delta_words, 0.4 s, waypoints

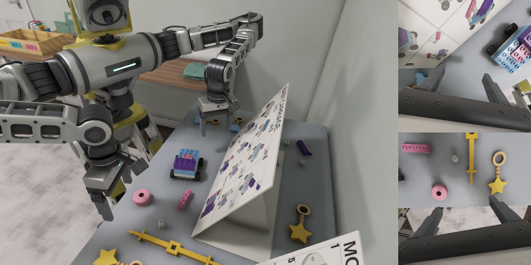R -191 463 356, 0 100 0, -16 0 -99, 98. L 57 476 637, 0 100 -1, -96 0 -28, 78. Base. Camera 574, 0 61 80, 100 0 0

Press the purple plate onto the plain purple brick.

R right 0 tipaway 0 L right 109 down 16 away 97 ccw 16 B500500500
